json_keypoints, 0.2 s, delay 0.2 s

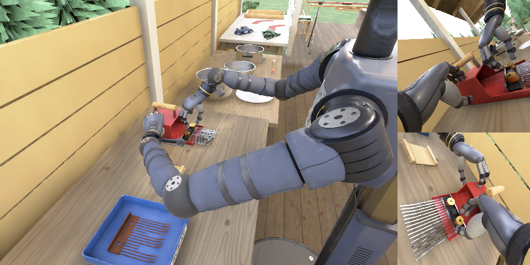R 566 -181 49, 2 2 -100, 72 69 3, 33, tips 15 23 124, 24 71 125, 6 71 125, -10 40 66, -21 39 59. L 657 -68 67, 35 -63 -69, -33 61 -72, 48, tips 15 -15 124, 21 -78 125, 4 -79 125, -13 -79 122, -28 -81 110. Base. Camera 157 630 628, 35 -74 -57, -91 -42 0
{"right": {"points": [564.3, -183.9, 169.3, 547.1, -199.5, 48.6, 585.5, -162.9, 50.1], "thumb": [14.9, 23.0, 123.9], "index": [23.8, 71.1, 125.1], "middle": [6.1, 71.1, 125.0], "ring": [-9.9, 40.5, 65.8], "little": [-21.4, 39.4, 59.3]}, "left": {"points": [614.5, 7.4, 149.9, 645.4, -47.3, 42.1, 667.8, -89.1, 91.4], "thumb": [15.1, -15.2, 124.4], "index": [21.3, -78.5, 125.4], "middle": [3.9, -78.7, 124.9], "ring": [-12.8, -78.9, 121.7], "little": [-27.8, -80.7, 109.7]}, "base": [0.0, 0.0, 0.000]}

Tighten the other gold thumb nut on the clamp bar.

{"right": {"points": [566.7, -184.3, 159.3, 552.0, -196.4, 38.7, 584.8, -166.5, 39.9], "thumb": [14.9, 27.2, 123.9], "index": [23.8, 65.7, 125.1], "middle": [6.0, 64.9, 125.1], "ring": [-9.8, 40.3, 66.0], "little": [-21.6, 39.6, 59.3]}, "left": {"points": [617.1, 4.5, 136.9, 648.0, -51.8, 32.1, 666.4, -85.3, 69.1], "thumb": [15.2, -14.9, 124.3], "index": [20.3, -76.5, 125.4], "middle": [4.7, -61.2, 122.3], "ring": [-12.9, -79.0, 121.7], "little": [-27.7, -80.9, 109.7]}}
